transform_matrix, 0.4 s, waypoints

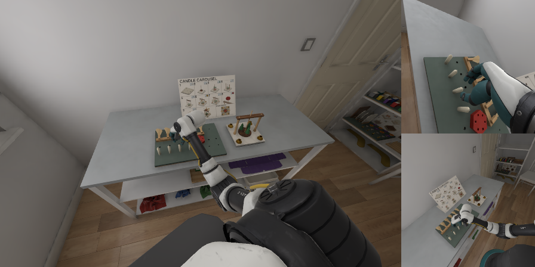R 537 -249 107, 0 0 -100, 93 36 0, 30, tips 15 25 125, 24 69 126, 6 70 125, -10 40 66, -21 39 59. Base. Head -36 45. Camera 72 -51 683, 56 -42 -72, -59 -81 2
matrix: -0.360 0.933 -0.002 0.537 0.933 0.360 0.000 -0.249 0.001 -0.002 -1.000 0.107; gripper: 0.030; thumb: 0.015 0.025 0.125; index: 0.024 0.069 0.126; middle: 0.006 0.070 0.125; ring: -0.010 0.040 0.066; little: -0.021 0.039 0.059
base: 0.000 0.000 0.000
head: -0.626 0.779

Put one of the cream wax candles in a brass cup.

matrix: -0.357 0.934 0.000 0.537 0.934 0.357 0.001 -0.249 0.000 0.000 -1.000 0.105; thumb: 0.015 0.024 0.125; index: 0.024 0.070 0.125; middle: 0.006 0.070 0.126; little: -0.022 0.040 0.059
